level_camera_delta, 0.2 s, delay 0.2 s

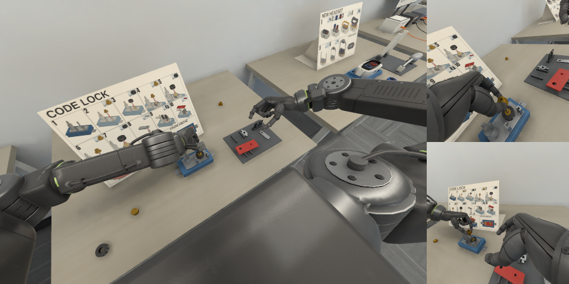R 142 355 323, -62 64 -45, -59 0 81, 29, tips 12 11 104, 13 68 105, 5 36 62, -8 34 55, -19 34 49. L -54 438 284, 35 93 8, 13 4 -99, 3, tips 13 -29 104, 13 -50 105, 5 -38 53, -9 -36 47, -18 -35 43. Base. Camera 548, 0 83 56, 100 0 0

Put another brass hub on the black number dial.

R500500500500500500501t500500500i500500500m500500499r500500500l500500500 L498503500500500497497t501488496i502512496m500501501r500500500l500500500 B500500500
